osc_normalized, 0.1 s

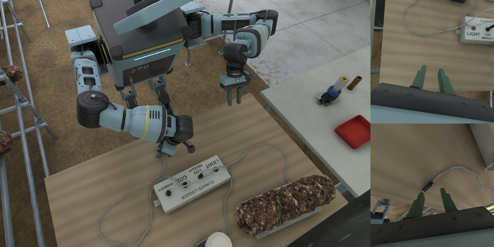R 498 -128 901, -22 -40 -89, 81 -59 7, 40. L 484 232 1018, 42 -7 -91, -17 -98 0, 30. Base. Camera 929 -266 1768, -48 29 -83, 46 89 3

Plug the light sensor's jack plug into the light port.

[-0.010, -0.003, 0.002, 0.018, -0.013, -0.110, 0.27, 0.000, 0.000, 0.000, 0.000, 0.000, 0.000, 0.45, 0.000, 0.000, 0.000]
